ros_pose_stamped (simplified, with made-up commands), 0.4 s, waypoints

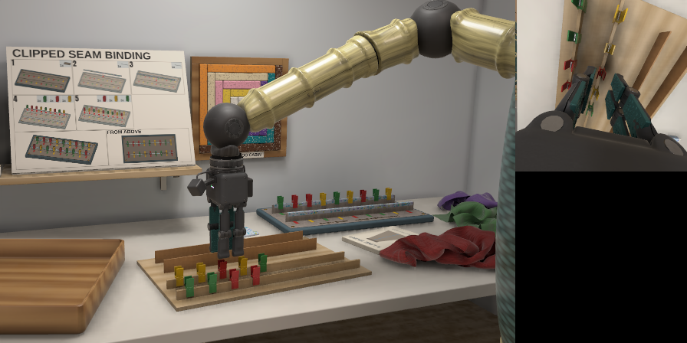R 642 268 857, 0 -1 -100, 100 -1 0, 28. Base. Camera -306 699 1200, 87 -46 -19, -46 -89 2
pose: {position: {x: 0.6424, y: 0.2684, z: 0.8573}, orientation: {x: 0.712, y: 0.702, z: -0.001, w: 0.003}}
gripper: {position: 0.0281}
base: {forward: 0.0000, left: 0.0000, turn_left: 0.000}

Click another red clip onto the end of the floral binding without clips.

pose: {position: {x: 0.6404, y: 0.2675, z: 0.8127}, orientation: {x: 0.712, y: 0.702, z: 0.001, w: 0.001}}
